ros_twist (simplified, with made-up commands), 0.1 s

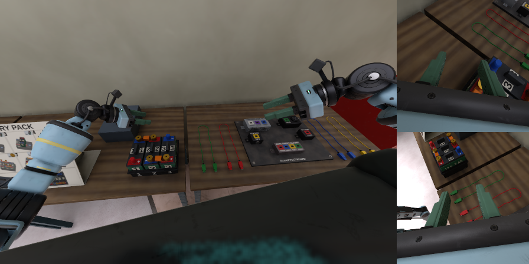R 398 -311 336, 36 74 -57, 90 -43 1, 44. L 618 125 193, 31 -75 -58, -93 -38 0, 55. Base. Camera 121 -17 615, 64 -14 -75, -22 -98 0

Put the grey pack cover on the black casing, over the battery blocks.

right_twist: {linear: {x: 0.000, y: 0.000, z: 0.000}, angular: {x: 0.00, y: 0.00, z: 0.00}}
right_gripper: {position: 0.044}
left_twist: {linear: {x: 0.097, y: 0.121, z: 0.014}, angular: {x: 0.00, y: 0.00, z: 0.72}}
left_gripper: {position: 0.057}
cmd_vel: {linear: {x: 0.000, y: 0.000}, angular: {z: 0.00}}
